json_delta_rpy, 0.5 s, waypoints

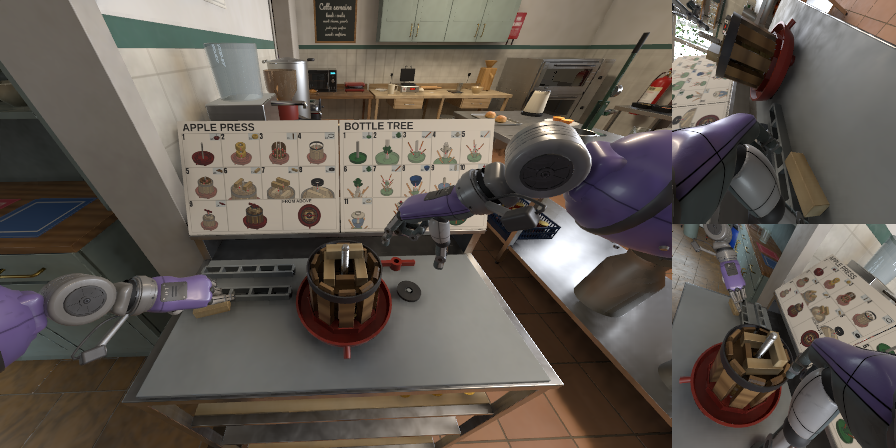R 396 -214 226, 1 1 -100, 73 69 1, 58, tips 15 -3 125, 15 97 125, 6 43 74, -10 40 66. L 492 212 55, 50 3 -87, -5 100 0, 60, tips 15 4 124, 15 -98 126, 6 -44 74, -10 -40 66. Base. Head -12 38. Camera 136 -18 518, 77 -16 -61, -21 -98 0

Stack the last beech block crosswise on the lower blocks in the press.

{"right": {"position": {"x": -72.3, "y": -129.4, "z": -29.7}, "rotation": {"roll": -0.3, "pitch": 0.5, "yaw": -8.5}, "thumb": {"thumb_x": 0.0, "thumb_y": 0.3, "thumb_z": 0.0}, "index": {"index_x": 0.0, "index_y": -0.1, "index_z": 0.0}, "middle": {"middle_x": 0.0, "middle_y": 0.0, "middle_z": 0.2}, "ring": {"ring_x": 0.0, "ring_y": 0.0, "ring_z": 0.1}}, "left": {"position": {"x": -0.1, "y": 0.1, "z": 0.1}, "rotation": {"roll": 0.1, "pitch": 0.1, "yaw": 0.1}, "thumb": {"thumb_x": 0.0, "thumb_y": 0.0, "thumb_z": 0.6}, "index": {"index_x": 0.1, "index_y": 0.0, "index_z": 0.0}, "middle": {"middle_x": -0.3, "middle_y": -0.1, "middle_z": 0.3}, "ring": {"ring_x": 0.0, "ring_y": -0.2, "ring_z": -0.4}}, "base": {"forward": -0.1, "left": -0.1, "turn_left": 0.0}, "head": {"pan": 0.1, "tilt": 0.1}}
